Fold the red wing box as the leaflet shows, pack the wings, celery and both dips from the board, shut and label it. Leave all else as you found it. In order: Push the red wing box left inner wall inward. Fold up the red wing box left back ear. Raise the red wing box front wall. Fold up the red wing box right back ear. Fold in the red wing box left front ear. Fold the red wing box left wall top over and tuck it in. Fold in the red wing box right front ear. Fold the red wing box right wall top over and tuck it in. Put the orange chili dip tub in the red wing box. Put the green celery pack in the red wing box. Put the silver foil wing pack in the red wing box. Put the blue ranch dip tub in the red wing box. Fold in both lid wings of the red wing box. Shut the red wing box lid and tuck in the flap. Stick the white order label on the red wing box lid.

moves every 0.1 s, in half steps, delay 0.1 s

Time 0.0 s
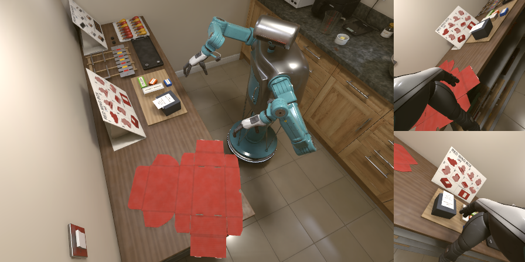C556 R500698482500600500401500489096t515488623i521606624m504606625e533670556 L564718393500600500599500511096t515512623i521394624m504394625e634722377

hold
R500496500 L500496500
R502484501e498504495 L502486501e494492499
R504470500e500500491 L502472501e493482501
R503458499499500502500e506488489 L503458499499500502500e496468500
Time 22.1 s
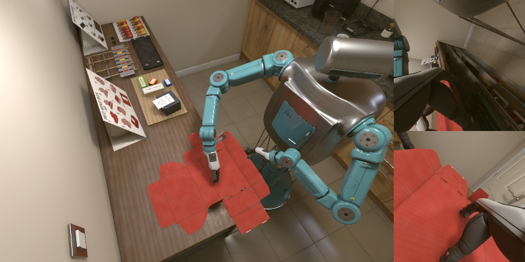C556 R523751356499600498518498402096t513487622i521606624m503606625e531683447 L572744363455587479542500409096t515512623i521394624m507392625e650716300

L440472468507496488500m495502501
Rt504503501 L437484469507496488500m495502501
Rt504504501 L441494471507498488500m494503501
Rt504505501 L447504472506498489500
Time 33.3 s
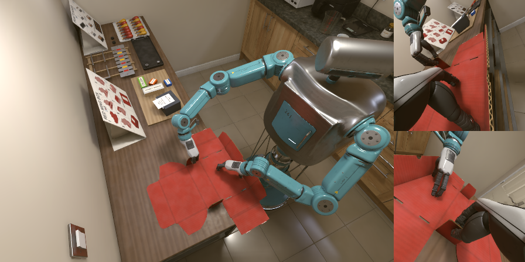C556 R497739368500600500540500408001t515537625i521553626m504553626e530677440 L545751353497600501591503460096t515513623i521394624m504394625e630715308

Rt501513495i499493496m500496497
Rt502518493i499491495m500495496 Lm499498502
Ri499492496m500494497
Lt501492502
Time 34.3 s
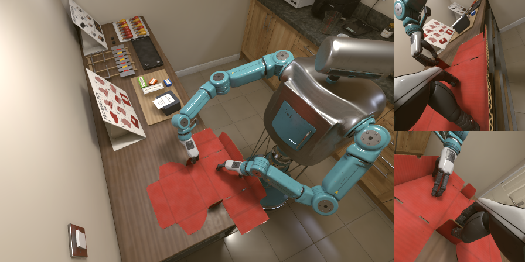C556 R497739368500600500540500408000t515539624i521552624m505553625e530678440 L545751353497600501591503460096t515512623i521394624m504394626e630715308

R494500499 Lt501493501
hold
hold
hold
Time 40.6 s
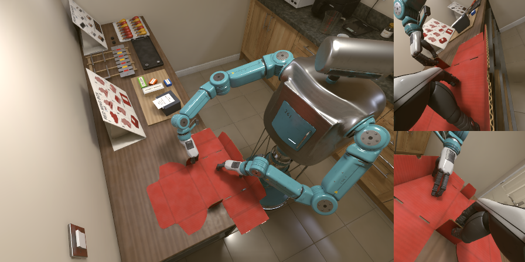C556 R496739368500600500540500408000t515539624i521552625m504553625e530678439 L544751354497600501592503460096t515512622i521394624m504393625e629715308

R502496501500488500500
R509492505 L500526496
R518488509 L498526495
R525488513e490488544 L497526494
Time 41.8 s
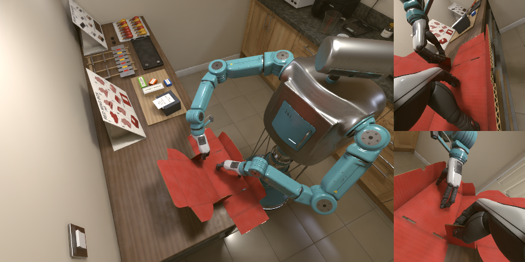C556 R511738372499600500526500403000t511539624i521551624m504552624e528675459 L543751354497600501591504459096t516511622i521394624m506398626e629715308

R522530496501534498500e499492511 Lt498496501m496494500
R518528496500526496500t507516494e499494506 Lm495494500
R514526496500520496500e500502500 Lm496494500
R508530498
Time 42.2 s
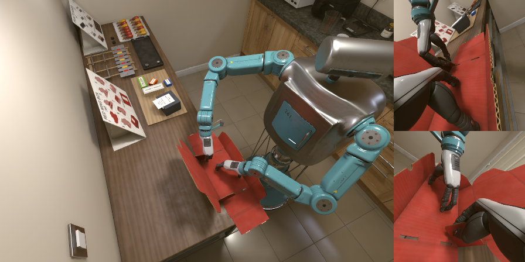C556 R516741371499600500503500400000t512540623i521552625m505553624e528673462 L543751353497600501591503459096t516510623i521394624m504395626e628715308

R504536500
R501540503
R497542505 Lm499498500
R495542504503502499500
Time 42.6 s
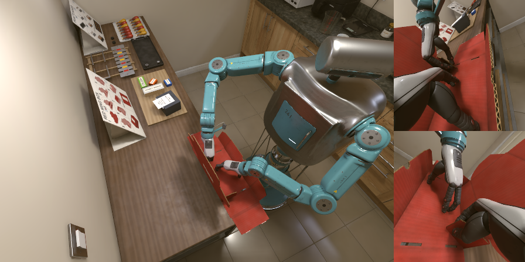C556 R518745370500600499498499400000t515540623i521553625m505552624e529675461 L543751353498600501591502460096t516510623i521394624m502392625e628714309

R494542503 Lm500500501
R496550507t500515494i499490495m500496499 Lt497496501
R498550508 L501518494m501501501
R498540508 L498480492m501501501
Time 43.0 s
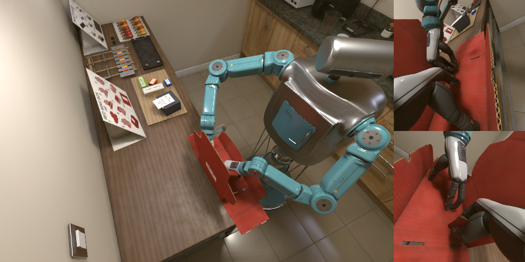C556 R518750370500600499498499400000t518540623i521553625m505551623e529677461 L543751353498600501592502460096t516510623i521394624m502391625e628714309

L493440492m501502501
L485404494502498501500t500503500m501503500
L486400497501494503500t501505500
L480400499502486508500t502505499
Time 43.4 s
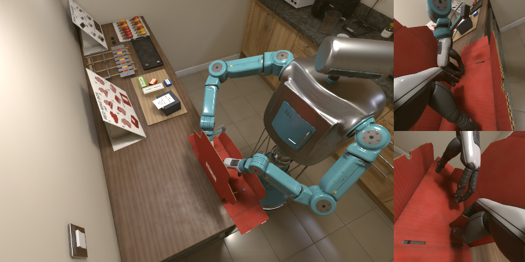C556 R518751370500600499498499400000t518540623i520552624m505551624e529678461 L542740352499600500592501461096t513507624i521394624m503393626e624711307

L476404503503480511500
L471406503504476514500
L463410501506474514500
L444426495504478514500
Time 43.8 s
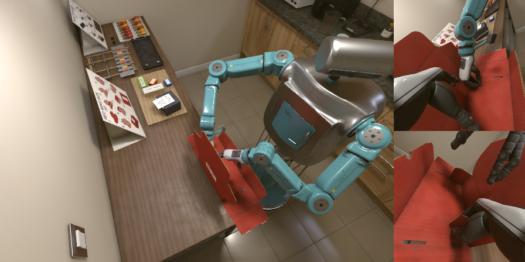C556 R518751370500600499498499400000t518540623i520552624m505551624e529678460 L538719352491600502596509473096t515512623i521394624m504394626e617705307

L426450486503484511500
L417476481
L418494479
L427502479m500496499
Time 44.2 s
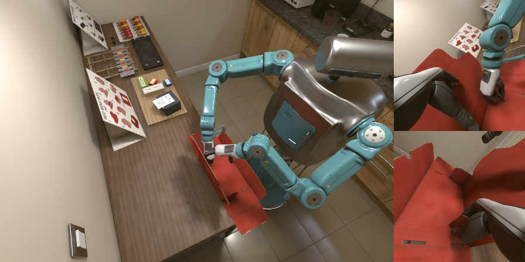C556 R518751370500600499498499400000t518540623i520552624m505551624e529678460 L524707350483599503597517485096t515512623i521394624m504397626e608699311

L455504483m500495499
L519504490m499494499
L578506494m499494499
L607510491497504501500
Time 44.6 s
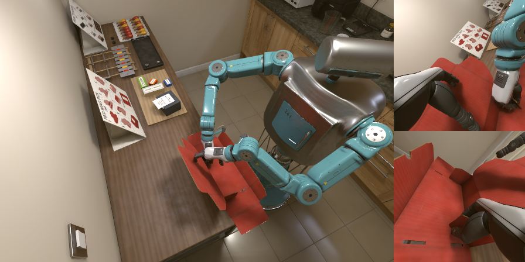C556 R518751370500600499498499400000t518540623i520552624m505551624e529678460 L517706348483599503597517485096t515512623i521394624m505394625e606696312

L610514486496510500500
L606522475491520500500m499500500
L602530462486530501500m500502500
L598534452481538501500
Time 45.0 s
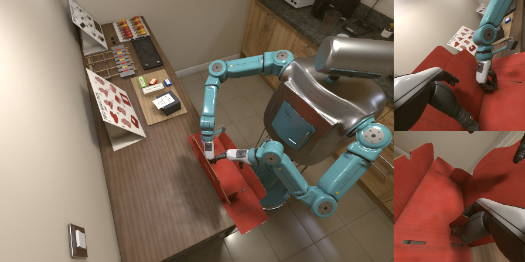C556 R518751370500600499498499400000t518540623i520552624m505551624e529678460 L540709345481598500596518477096t515512623i521394624m504391625e621704302

L597536450481540501500
L595538449481542501500
L595538449481542501500
L596538447481540501500
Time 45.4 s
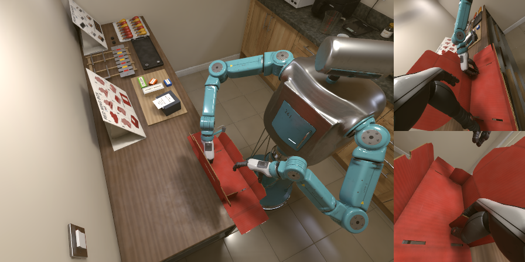C556 R518751370500600499498499400000t518540623i520552624m505551624e529678460 L561715334477597492585516449096t515512623i521394624m504393625e645703289

L596538447481540501500
L594538448483540502500
L594538448482540504500
L594538448480542503500
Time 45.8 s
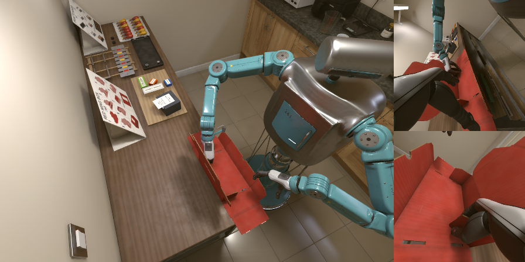C556 R518751370500600499498499400000t518540623i520552624m505551624e529678460 L582723323472595486566509425096t515512623i521394624m504393625e673690280

L583532451483538502500
L548520469490522502500
hold
hold
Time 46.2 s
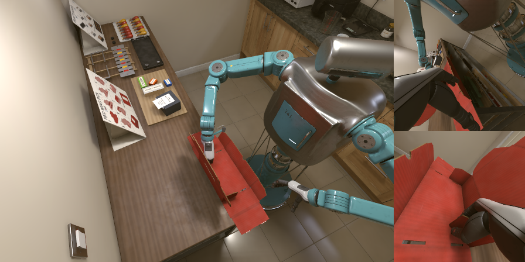C556 R518751370500600499498499400000t518540623i520552624m505551624e529678460 L598729314465592483545501411096t515512623i521394624m504393625e689668279

L496502498499500497500
hold
L494508499
L484534500500500500500
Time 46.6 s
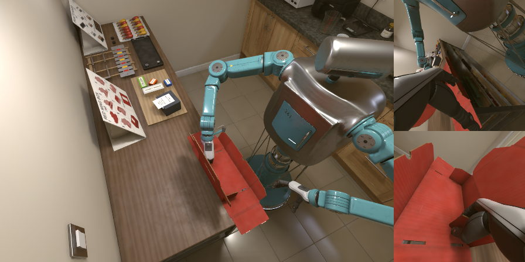C556 R518751370500600499498499400000t518540623i520552624m505551624e529678460 L599729314466592483545500411096t515512623i521394624m504393625e689668279

L476560503
L475568505
L478562504499500502500
L478554502
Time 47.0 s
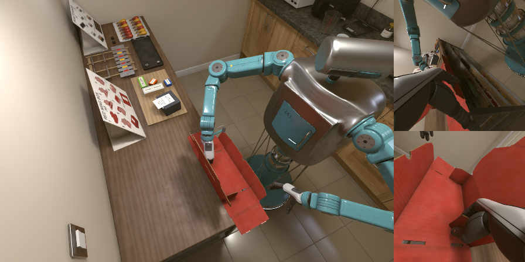C556 R518751370500600499498499400000t518540623i520552624m505551624e529678460 L595739315466593483545500411096t515512623i521394624m504393625e686680280

L474542498e480536508
L456522481
L431504468
L418496475
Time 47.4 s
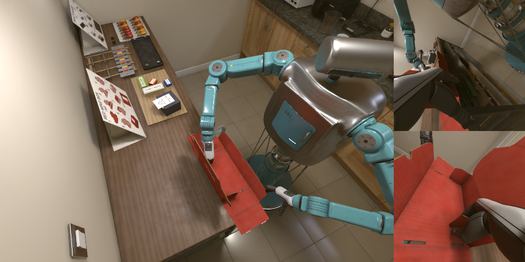C556 R518751370500600499498499400000t518540623i520552624m505551624e529678460 L589748313465592483545500411096t515512623i521394624m504393625e681689282

L415494493m500501501
L421496521
L430498546
L448502563m499500500
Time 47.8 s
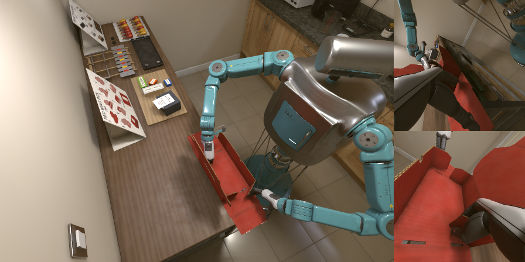C556 R518751370500600499498499400000t518540623i520552624m505551624e529678460 L573747312465592483544500410096t515512623i521394624m505394626e666698284

L468506569
L488506561m499499499
L496498546
L488464518
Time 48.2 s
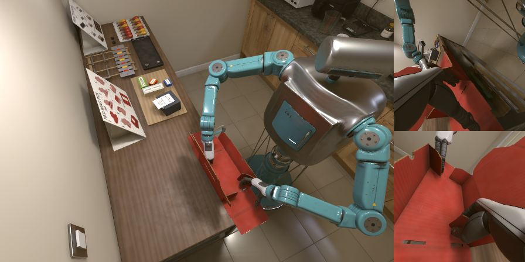C556 R518751370500600499498499400000t518540623i520552624m505551624e529678460 L565747326465592482545500411096t515512623i521396625m504394626e657705289

L479428493i501498499
L492412477507500499500
L513422466515498501500
L536464442526494502500i500497499m501500500
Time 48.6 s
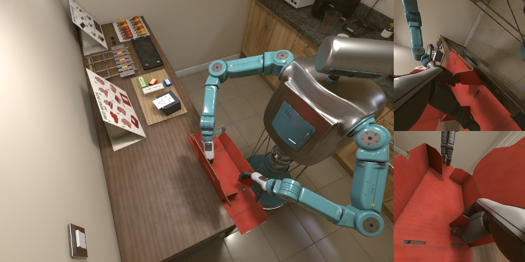C556 R518751370500600499498499400000t518540623i520552624m505551624e529678460 L563734326465592484545501411096t515512623i521397625m504394625e654702286

L547504421537492504500
L549524408541492504500
L550528406541492504500
L550528406541492504500
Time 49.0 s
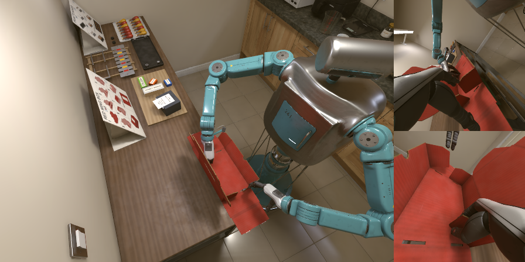C556 R518751370500600499498499400000t518540623i520552624m505551624e529678460 L573731312463593504549524416096t515512623i521395625m504394625e670695282

L551528409541492504500
L550530411539492503500
L548534414539492503500
L544548422537492504500
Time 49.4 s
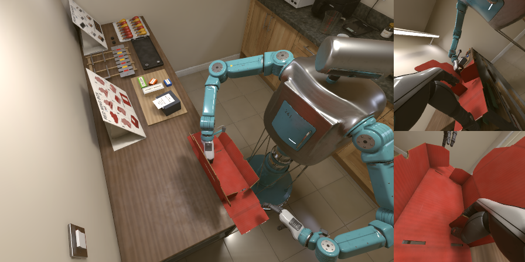C556 R518751370500600499498499400000t518540623i520552624m505551624e529678460 L585737294459586529552549430096t515512623i521395624m504394625e679696285

L536564437530494503500
L517584468518498500500
L500588496508500498500
L494558508
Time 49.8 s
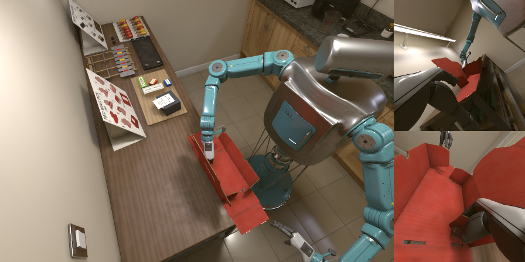C556 R518751370500600499498499400000t518540623i520552624m505551624e529678460 L593749281454577545553564445096t515512623i521395624m504394625e672704289

hold
L496504500
hold
hold
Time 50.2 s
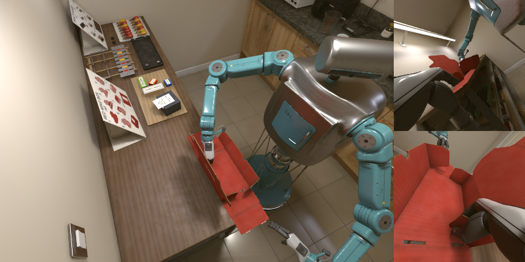C556 R518751370500600499498499400000t518540623i520552624m505551624e529678460 L593756282455577546554564446096t515512623i521395624m504394625e668707291

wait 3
L496502498
hold
hold
L496506500
L496528500
